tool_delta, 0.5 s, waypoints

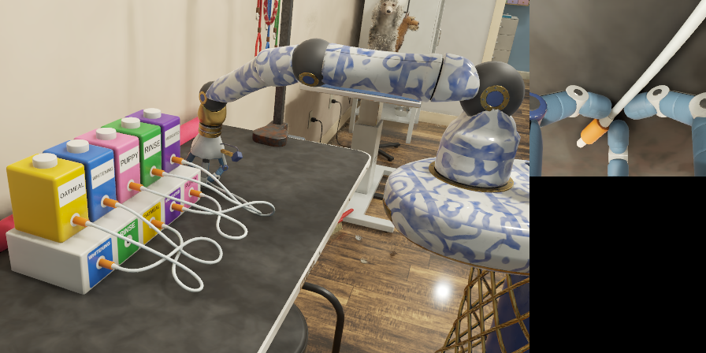R -127 582 1258, -9 99 9, -85 -3 -53, 15, tips 0 -15 132, 13 7 132, -14 9 133. Base. Camera 582, 3 40 92, 100 -7 0

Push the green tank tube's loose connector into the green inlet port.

R500498503500500500497t500499500i494497501m500500499 B500500500
